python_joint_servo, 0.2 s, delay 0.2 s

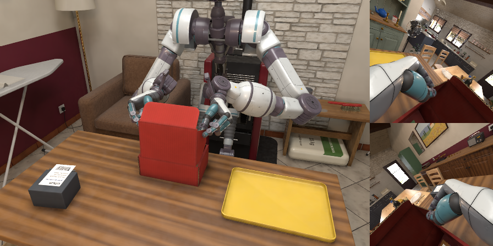R joints 51 25 -31 120 -13 -80 120, 799 -133 199, 80 43 -42, 47 -88 0, 0, tips 23 49 153, 25 67 155, 9 56 78. L joints 67 37 -53 119 -6 -85 140, 797 111 198, 80 -43 -43, -47 -88 0, 0, tips 22 -49 153, 25 -68 155, 9 -56 78. Torso joints 484. Base. Camera 1627 307 699, -84 -27 -48, -30 95 -1
right.servo_j([0.889, 0.433, -0.541, 2.088, -0.226, -1.391, 2.099])
right.gripper.move(0.000)
right.move_thumb(0.023, 0.049, 0.153)
right.move_index(0.025, 0.067, 0.155)
right.move_middle(0.009, 0.056, 0.078)
left.servo_j([1.164, 0.643, -0.926, 2.081, -0.109, -1.489, 2.452])
left.gripper.move(0.000)
left.move_thumb(0.022, -0.049, 0.153)
left.move_index(0.025, -0.068, 0.155)
left.move_middle(0.009, -0.056, 0.078)
torso.move(0.484)
base.move(0.000, 0.000, 0.000)

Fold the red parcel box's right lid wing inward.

right.servo_j([0.879, 0.344, -0.601, 2.079, -0.418, -1.533, 2.158])
right.move_thumb(0.024, 0.067, 0.146)
right.move_index(0.028, 0.050, 0.148)
left.servo_j([1.157, 0.542, -0.968, 2.070, -0.235, -1.681, 2.498])
left.move_thumb(0.023, -0.066, 0.147)
left.move_index(0.028, -0.051, 0.148)
